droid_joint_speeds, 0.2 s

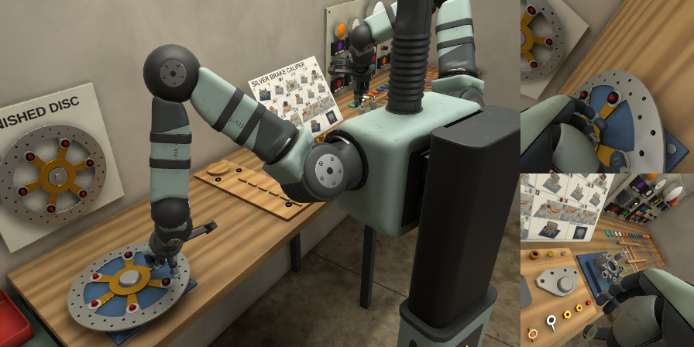R joints 159 25 29 122 67 -11 32, 453 -297 1072, 0 0 -100, 62 -79 0, 23, tips 13 21 104, 20 58 105, 5 57 105, -9 34 55. L joints 151 33 -67 135 -46 16 -59, 288 460 904, -1 -1 -100, -97 -24 1, 18, tips 14 -18 90, 14 -61 91, 6 -36 62, -8 -34 55. Torso joints 724. Base. Camera -409 618 1511, 75 -45 -49, -55 -83 -8

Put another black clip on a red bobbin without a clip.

[0.00, 0.00, 0.00, 0.00, 0.00, 0.00, 0.00, 0.71, 0.000, 0.000, 0.000, 0.000, 0.000, 0.000, 0.000, 0.000, 0.000, 0.000, 0.000, 0.000, -0.21, -0.39, 0.71, 0.16, 0.25, 0.25, 0.33, 0.77, 0.000, 0.000, 0.000, 0.000, 0.000, 0.000, 0.000, 0.000, 0.000, 0.000, 0.000, 0.000, 0.000, 0.000, 0.000, 0.00]
